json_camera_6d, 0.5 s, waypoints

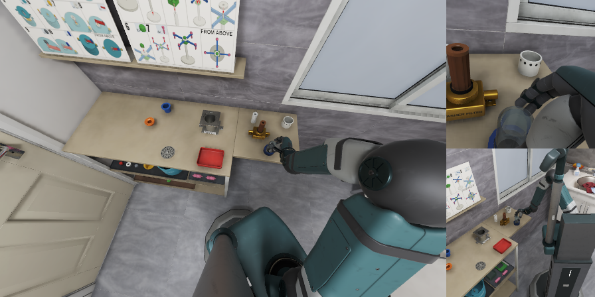R 253 -15 757, -36 7 93, 71 -63 32, 61, tips 16 9 124, 21 85 126, 4 84 125. Base. Head 61 64. Camera 739, 0 -44 -90
{"arm": {"position": [0.253, -0.015, 0.757], "rotation": [-0.611, -0.771, -0.180, 0.706, -0.634, 0.315], "gripper": 0.061, "thumb": [0.016, 0.009, 0.124], "index": [0.021, 0.085, 0.126], "middle": [0.004, 0.084, 0.125]}, "base": [0.000, 0.000, 0.000], "head": [1.073, 1.113]}

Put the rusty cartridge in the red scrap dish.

{"arm": {"position": [0.269, -0.031, 0.698], "rotation": [-0.587, -0.792, -0.170, 0.733, -0.609, 0.303], "gripper": 0.060, "thumb": [0.015, 0.010, 0.124], "index": [0.021, 0.084, 0.126], "middle": [0.004, 0.084, 0.126]}, "base": [0.000, 0.000, 0.000], "head": [1.073, 1.113]}
